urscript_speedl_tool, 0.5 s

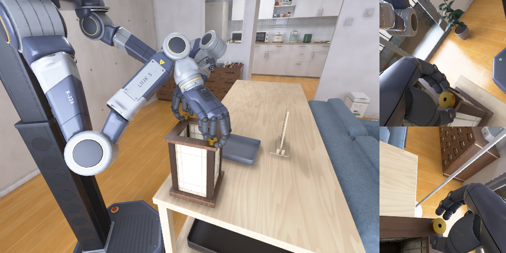R 52 261 415, 0 100 0, 67 0 -74, 31, tips 15 24 124, 24 70 126, 7 70 125, -10 40 66, -21 39 59. L -23 262 575, 0 100 0, 74 1 67, 32, tips 14 -23 125, 24 -70 125, 6 -70 125, -10 -40 66, -21 -39 60. Base. Camera 512, -2 47 88, 100 3 0

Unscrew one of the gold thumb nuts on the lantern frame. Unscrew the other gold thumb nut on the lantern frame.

speedl(in_tool([0.000, -0.001, 0.000, 0.01, 0.00, 0.15]), a=5) # right
rq_move(204) # right
set_thumb([0.000, 0.012, 0.000]) # right
set_index([0.000, -0.013, 0.000]) # right
set_middle([0.000, -0.014, 0.000]) # right
set_ring([0.000, 0.000, 0.000]) # right
set_little([0.000, 0.000, 0.000]) # right
speedl(in_tool([0.001, 0.001, -0.001, 0.00, 0.00, 0.13]), a=5) # left
rq_move(204) # left
set_thumb([0.002, -0.014, -0.002]) # left
set_index([0.001, 0.012, 0.001]) # left
set_middle([0.000, 0.011, 0.000]) # left
set_ring([0.000, 0.000, 0.000]) # left
set_little([0.000, 0.000, 0.000]) # left
set_base([0.000, 0.000, 0.000])
